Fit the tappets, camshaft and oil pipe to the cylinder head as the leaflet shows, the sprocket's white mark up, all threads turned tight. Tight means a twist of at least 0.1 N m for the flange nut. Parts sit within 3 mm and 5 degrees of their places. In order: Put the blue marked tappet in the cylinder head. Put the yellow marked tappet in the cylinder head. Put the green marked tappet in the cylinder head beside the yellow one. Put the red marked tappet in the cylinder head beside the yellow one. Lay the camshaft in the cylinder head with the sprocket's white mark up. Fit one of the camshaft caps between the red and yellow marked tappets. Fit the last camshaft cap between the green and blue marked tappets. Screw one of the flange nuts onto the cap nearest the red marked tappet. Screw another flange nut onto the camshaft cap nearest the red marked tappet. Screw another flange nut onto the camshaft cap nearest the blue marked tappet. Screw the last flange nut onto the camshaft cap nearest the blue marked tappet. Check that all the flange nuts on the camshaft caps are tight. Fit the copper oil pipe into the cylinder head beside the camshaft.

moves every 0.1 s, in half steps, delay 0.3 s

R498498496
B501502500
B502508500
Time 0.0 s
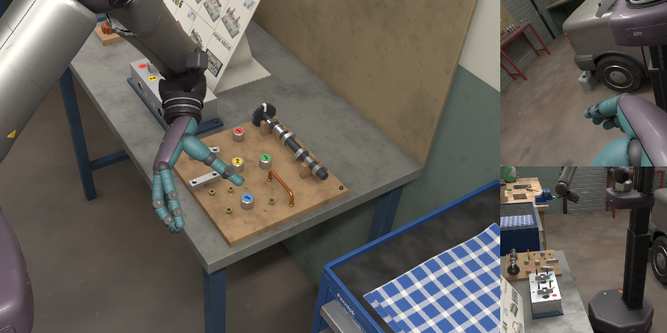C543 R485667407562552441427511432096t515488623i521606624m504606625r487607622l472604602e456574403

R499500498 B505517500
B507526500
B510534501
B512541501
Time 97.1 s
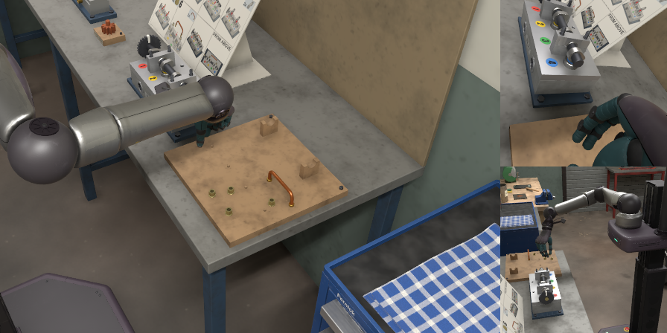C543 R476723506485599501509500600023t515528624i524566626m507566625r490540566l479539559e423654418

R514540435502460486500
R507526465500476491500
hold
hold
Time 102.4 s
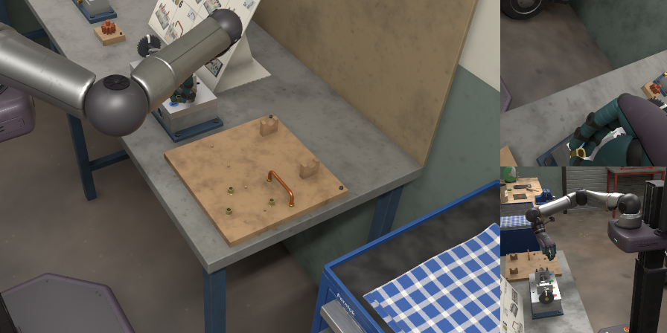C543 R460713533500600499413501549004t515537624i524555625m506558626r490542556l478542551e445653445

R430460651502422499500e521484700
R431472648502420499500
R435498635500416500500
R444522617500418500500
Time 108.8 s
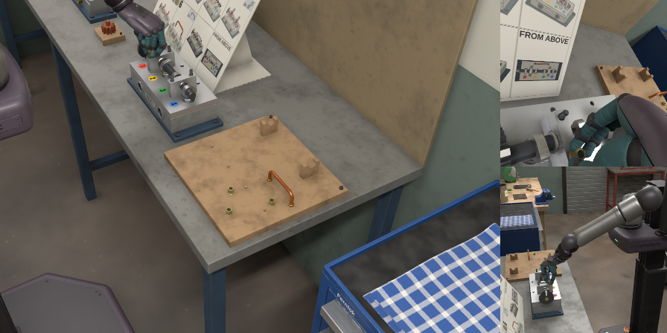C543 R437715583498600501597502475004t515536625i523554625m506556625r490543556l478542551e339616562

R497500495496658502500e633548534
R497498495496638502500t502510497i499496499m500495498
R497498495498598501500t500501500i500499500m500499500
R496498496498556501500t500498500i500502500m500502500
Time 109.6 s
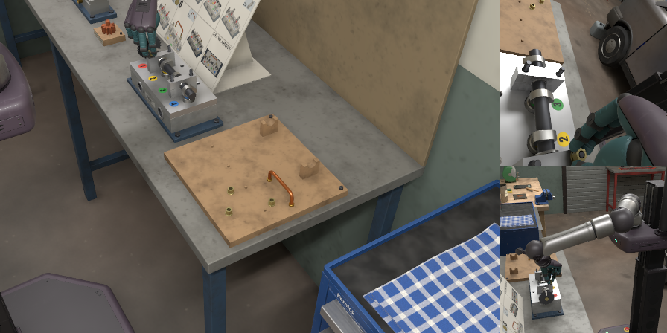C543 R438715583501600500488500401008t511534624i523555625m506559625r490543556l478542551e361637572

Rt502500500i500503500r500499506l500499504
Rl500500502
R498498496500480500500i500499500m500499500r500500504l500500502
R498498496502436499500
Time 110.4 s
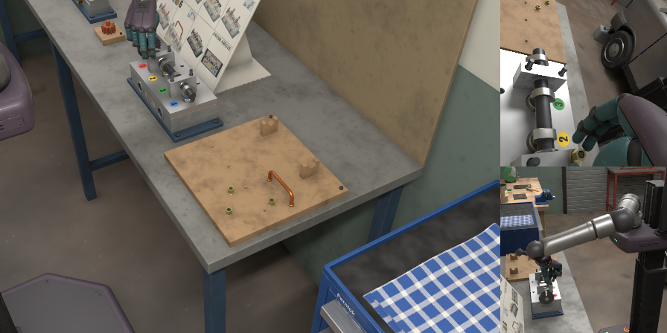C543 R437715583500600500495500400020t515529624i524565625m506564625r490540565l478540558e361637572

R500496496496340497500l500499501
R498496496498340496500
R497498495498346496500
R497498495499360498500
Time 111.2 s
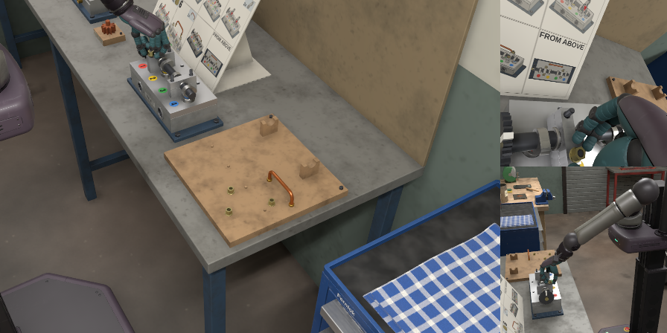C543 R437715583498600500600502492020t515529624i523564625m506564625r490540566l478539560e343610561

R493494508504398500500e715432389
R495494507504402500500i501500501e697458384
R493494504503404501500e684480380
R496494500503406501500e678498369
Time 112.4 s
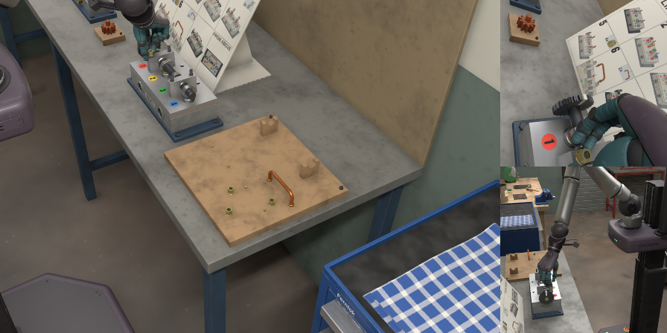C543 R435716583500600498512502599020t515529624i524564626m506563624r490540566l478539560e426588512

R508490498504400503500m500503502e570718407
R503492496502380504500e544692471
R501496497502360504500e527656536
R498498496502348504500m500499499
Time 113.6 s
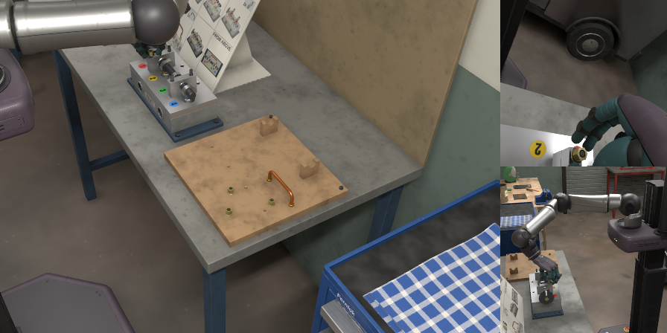C543 R437715583500600501403500475020t515529624i524564626m506564625r490540566l478539560e453646504

Rt500505500i500493499m500496500
hold
Rt500505500i499494500m500495500
Rt500504500i499495500m500495500
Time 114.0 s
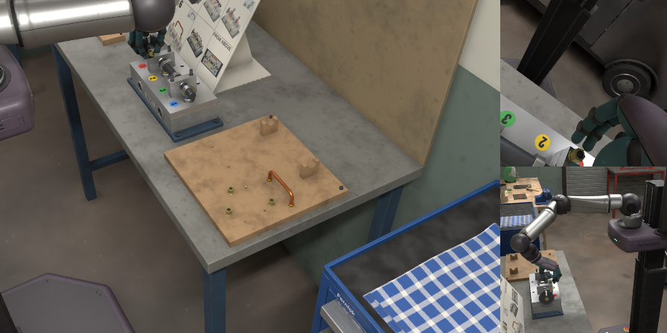C543 R437715583500600500415500447020t515529624i524564626m506564625r490540566l478539560e450646515

Rt500499500i500495500m500495500
Rt500499500i500500499m500495500
Rt500503499i500498499m500499500
Rt501511497i499495498m500497498r500500499l500501499
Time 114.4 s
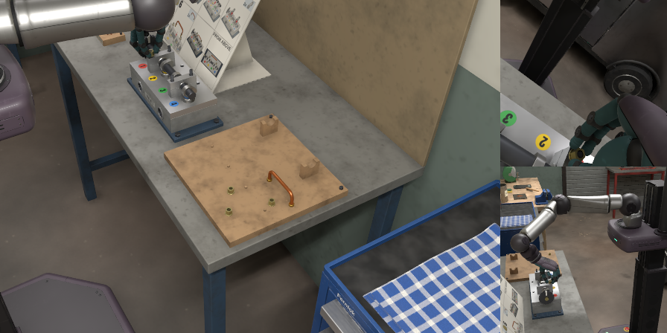C543 R437715583500600500416500446008t515534625i524557626m506558625r490540566l478539560e450646515

Rt501514496i498492498m500496497r500500497l501500497
Rm500495497l501501497
R498498496500520500500m499494497r500500497
R498498496500564500500r500500497l501501498e518512446
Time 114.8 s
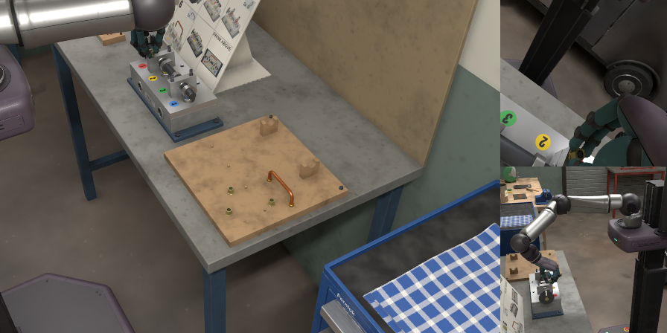C543 R437715583500600500416500446006t515535624i524555625m506556625r490540565l478539559e450646516

R498500496500608500500r500500497l500500498
R498500496500638500500
R499498498501650502500t502512496r500500497l500500498e524498356
R499498498503656501500t503514495i499493497m500494497l500501498
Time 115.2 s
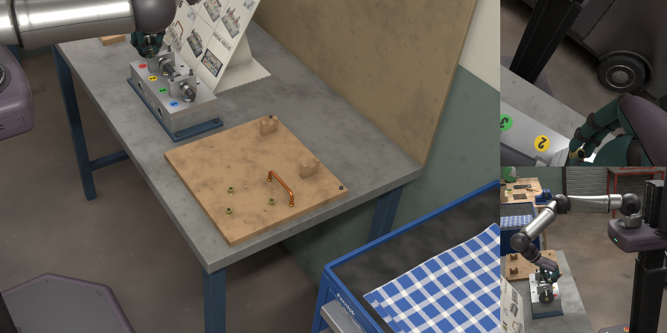C543 R437715583500600500408500460005t514535624i524555626m506556625r490540561l479540555e451646513

R499498498503658501500t503516495i498492497r500501497l500501498
R499498498503658501500m500493497l500501498e495426377
R499498498503650501500
R499498498503632501500i498491496m500493496r499501499l500501499
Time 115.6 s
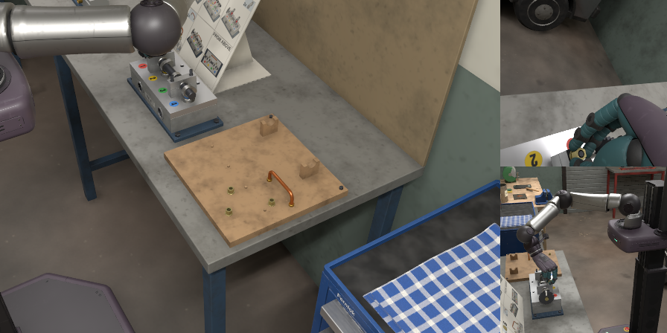C543 R437715583501600499403501526004t514536624i524554625m506556625r490540559l479540553e455646494

R497500499503614501500
R497502499503598501500
R496502497503584501500r500502499
R496502496503572501500
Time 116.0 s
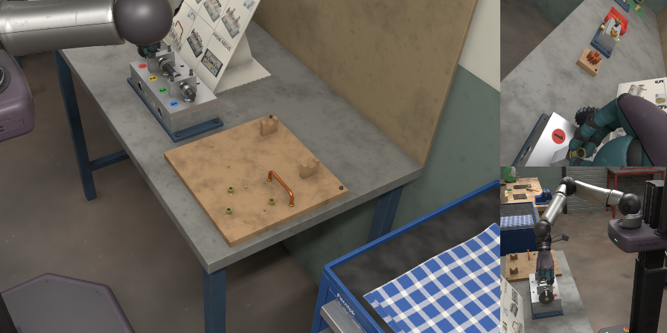C543 R437715583501600498458502591004t515536624i524555625m506556625r490542557l478542551e454631479

R496500496503562501500i498492497m500494498
R498498496503558501500
R499498498500558500500
R499498498500562500500
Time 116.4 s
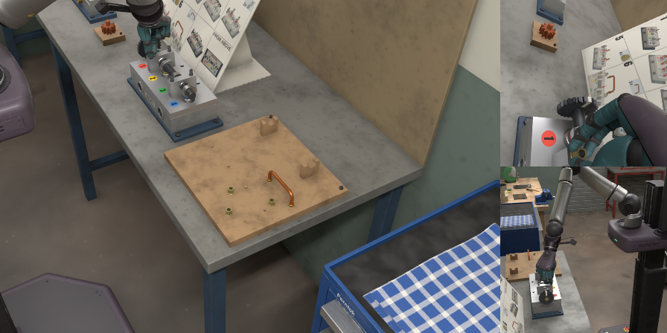C543 R437715583500600499497501600004t514536624i524554625m506556624r490543556l478542551e442601493

R499498498499572498500
R499500498499580498500
R499500498499586498500
R501500497499592498500
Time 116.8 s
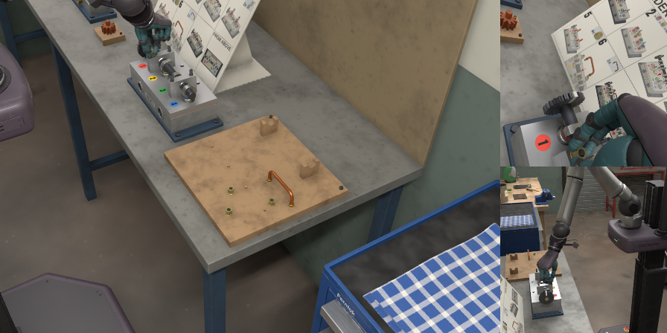C543 R437715583499600500531500595003t514537624i524554625m506557625r490543556l478542551e419584519

R501500497499598498500
R500500496497604499500m500492497
R500500496497608499500
R499500498499610498500e249636602
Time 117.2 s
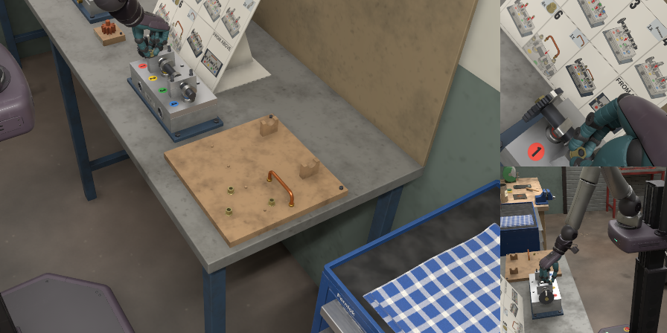C543 R437715583499600500570500572003t515537624i525554625m506556625r490543556l478542551e396582537

R499498498499614498500i497490496m499495497
R497498499501626497500
R498498501499638498500t499516494m500496498
R497498499498650496500
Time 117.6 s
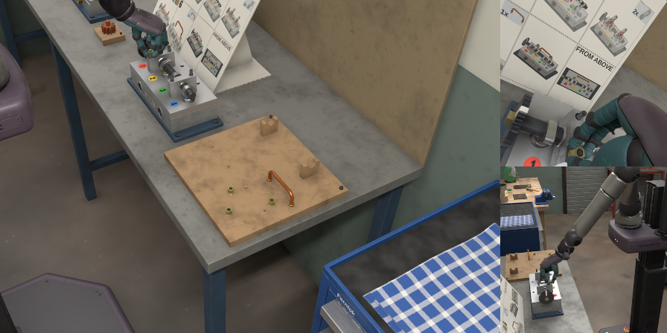C543 R437715583499600500595501530003t517536624i525555625m506554624r490543556l478542551e363593554

R497498499496654497500t501517493i497493497m500495497
R497498499496658497500
R498498496497658499500t505517494i498494498
R498498496498658501500e629556539
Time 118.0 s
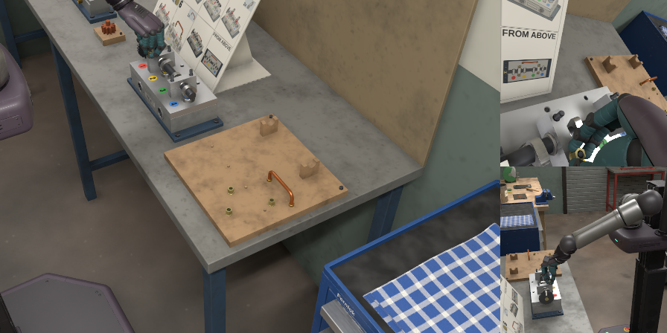C543 R437715583499600502589502454004t514535624i524553625m506555625r490543556l478542551e338620564

R498498496496648502500t504512497i499496499m500495498
R498498496496612502500t501503499i499499499m500498499
R498498496497570504500t499498500i500501500m500501500
Rt500496500i500503500m500503500
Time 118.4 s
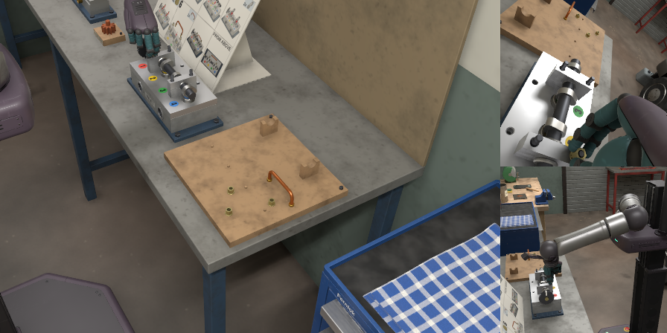C543 R437715583501600502526501403004t514536624i524553625m506556625r490543556l478542551e349634570

R496498496499514503500t501495500i500507500m500506500
Rt502495500i500509500m500507500r500499502l500500503
Rt501497500r500498506l501498505
Rt501500500r500498504l501497504
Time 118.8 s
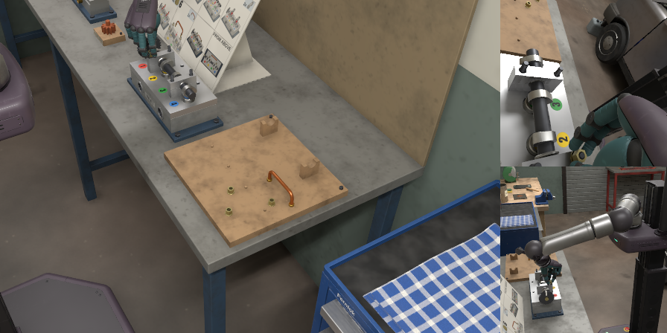C543 R438715583501600500486500401010t513532624i524556625m506558625r490543556l478542551e363636572

Rr500498506l501498504
Rr500499505l500499504
Rl500500503
Rm501500500r500500502
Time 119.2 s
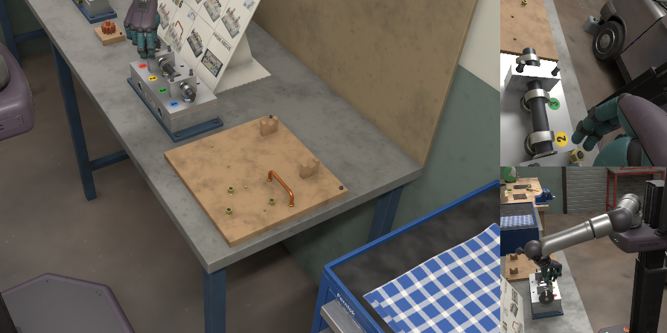C543 R437715583500600500485500401020t514529624i524564625m506565625r490541561l479539556e363637572

R496500497
hold
hold
R499500498
hold
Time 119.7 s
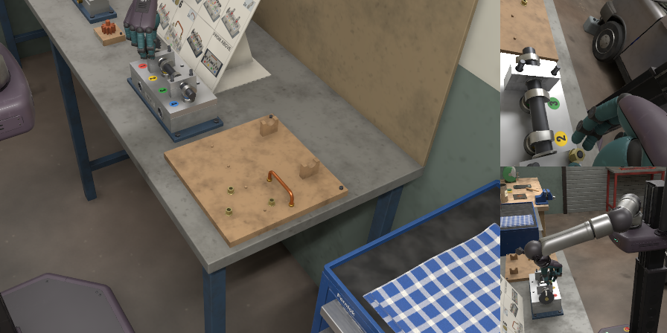C543 R437715583500600500485500401020t515529624i524564625m507565625r490540566l478539559e363637572

hold
R500498496500492500500
R500498496500454500500
R498498496500408500500e412496490
R497498499502372499500
R497496499500352500500
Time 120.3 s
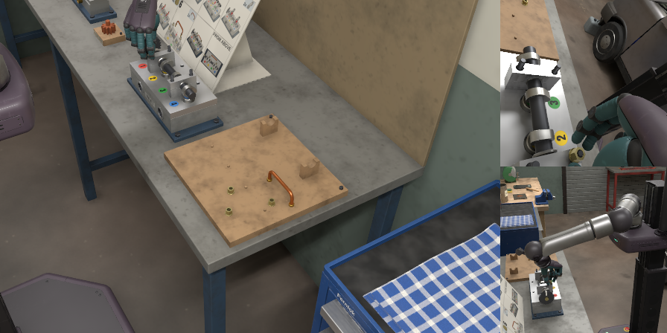C543 R437715583500600500486500401020t515529624i524564625m507565625r490540566l478539559e363637572

R499496498500344500500e377450459
R500496496499340498500
R500496496499340498500
R499496494498342496500
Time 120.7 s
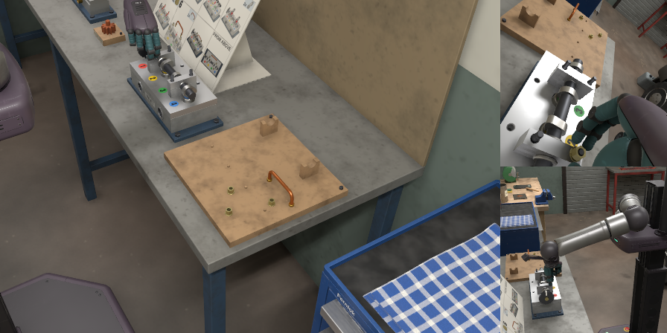C543 R437715583499600501548501412020t515529624i524564625m507565625r490540566l478539559e348634570

R497498495500356496500
R496498493500370496500i499500500
R497498495501382497500
R496498500501388497500
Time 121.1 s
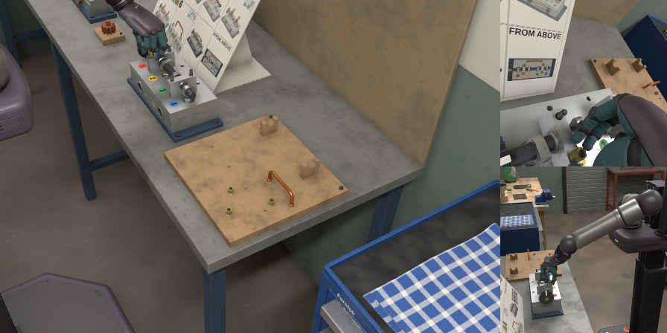C543 R437715583498600500597502476020t515529624i524564625m507565625r490540566l478539559e338620563

R495498503502392499500e734382399
R494496505504394500500
R493496508503398501500i501500501
R492496506504400503500
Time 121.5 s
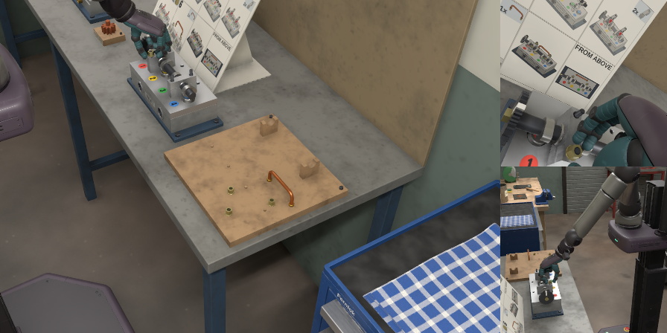C543 R438716582499600498595501531020t515529624i523564625m507565625r490540566l478539559e362593554

R492498502503402501500
R496498497504412503500
R501494497503422501500
R503496496503432501500
